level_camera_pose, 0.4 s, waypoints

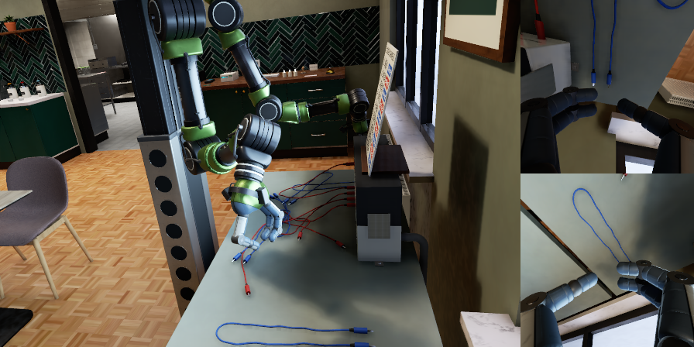R -44 436 702, 13 99 -9, 64 -2 77, 24, tips 0 -21 129, 12 20 130, -12 20 131. L 375 544 1519, 11 99 -9, 12 7 99, 25, tips 0 22 129, 12 -20 131, -12 -20 131. Base. Camera 679, -4 36 93, 99 11 0
R489609425513599491564498577024t500500500i500500500m500500500 L594636630511599491512507599025t500500500i500500500m500500500 B500500500

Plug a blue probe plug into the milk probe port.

R489617425513599491564498577025t500500501 L594644630511599491512507599025t500500501m500500501
